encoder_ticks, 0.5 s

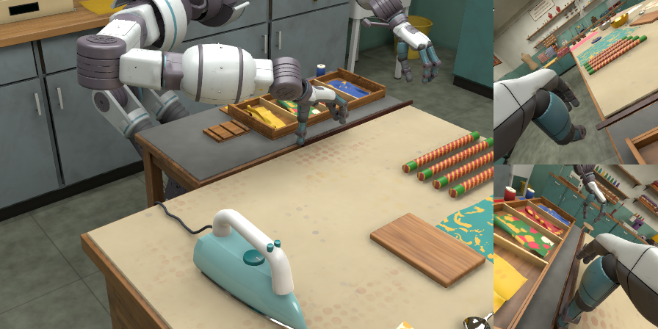R joints -38 115 70 106 129 -44 -46, 723 -227 30, 6 19 -98, 35 92 20, 119, tips 22 -15 152, 30 130 153, 6 130 155. L joints 144 52 -108 106 59 -40 52, 865 165 76, 27 -10 -96, -90 34 -29, 44, tips 21 -26 153, 30 -90 155, 6 -90 154. Torso joints 276. Base. Camera 1341 -1619 808, -45 73 -51, 85 52 0
1620,3356,2845,3248,3512,1545,1522,119,22,-15,152,30,130,153,6,130,155,3681,2642,814,3254,2720,1588,2638,44,21,-26,153,30,-90,155,6,-90,154,276,0,0,2048

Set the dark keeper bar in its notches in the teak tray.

1610,3370,2857,3248,3501,1552,1540,119,22,-14,152,30,131,153,6,130,155,3682,2642,814,3255,2720,1587,2638,44,22,-27,153,30,-90,155,6,-90,154,275,0,0,2048
